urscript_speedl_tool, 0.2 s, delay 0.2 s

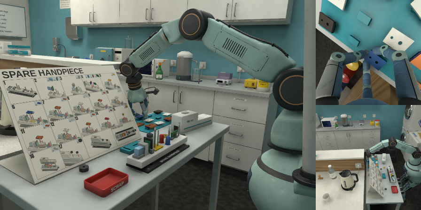R -63 307 1153, 21 93 31, -52 37 -77, 21, tips 0 -14 142, 21 7 145, -20 5 145. Base. Camera 327, 1 22 98, 100 -4 0

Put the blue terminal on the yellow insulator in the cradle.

speedl(in_tool([0.004, -0.008, -0.028, 0.00, 0.00, 0.00]), a=5)
rq_move(244)
set_thumb([0.000, 0.000, 0.000])
set_index([0.000, 0.000, 0.000])
set_middle([0.000, 0.000, 0.000])
set_base([0.000, 0.000, 0.00])
